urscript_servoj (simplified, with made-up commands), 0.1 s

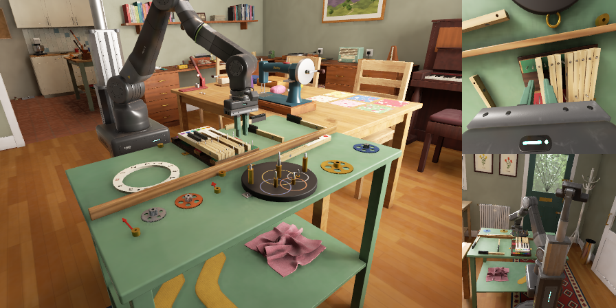R joints -30 47 74 0 59 34, 577 223 79, 0 0 -100, -7 -100 0, 18. Torso joints 421. Base. Camera 1339 -357 410, -75 52 -39, 59 81 -4
servoj([-0.5166, 0.8281, 1.2897, 0.0035, 1.0293, 0.5893])
rq_move(212)
set_torso([0.421])
set_base([0.000, 0.000, 0.0000])

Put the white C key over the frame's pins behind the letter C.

servoj([-0.5218, 0.8758, 1.1902, 0.0028, 1.0813, 0.8267])
rq_move(209)
set_base([0.000, 0.000, -0.0001])
